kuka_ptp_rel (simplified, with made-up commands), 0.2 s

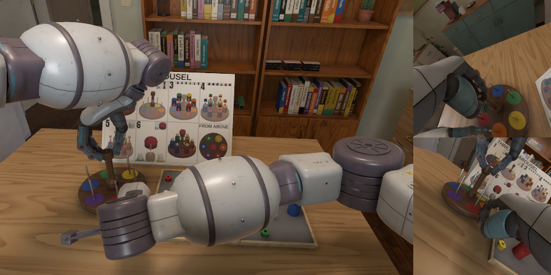R joints 118 -4 -95 100 29 -99 102, 671 313 7, 28 1 -96, 96 -1 28, 0, tips 44 96 117, 41 138 149, 8 50 80. L joints 151 43 -119 88 86 -110 142, 796 388 140, 0 0 -100, 27 -96 0, 20, tips 22 -38 153, 33 -78 154, 8 -78 154. Torso joints 280. Camera 181 204 530, 86 -10 -50, -10 -99 3

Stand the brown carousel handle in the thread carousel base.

L: PTP_REL {A1 0.59, A2 1.13, A3 -0.17, A4 2.30, A5 -2.64, A6 1.96, A7 -4.32}
L: GRIP(5.0)
